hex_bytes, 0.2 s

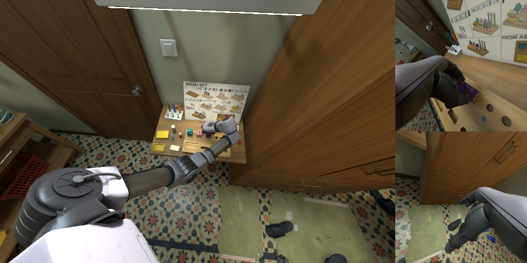R 310 772 -224, 0 100 0, 71 0 70, 96, tips 15 -12 123, 26 105 124, 5 106 125, -16 106 122, -40 102 103. L 78 755 437, -1 100 0, 82 1 -58, 33, tips 15 -23 124, 23 -71 125, 5 -71 125, -11 -40 65, -27 -38 59. Base. Head 45 60. Camera 856, 0 87 50, 100 0 0

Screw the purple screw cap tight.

8008008008008008000008008008008008008008008008008008008008008008008027FF806800800800B208047E17FF801814800800837800800800800800800800800800800800800
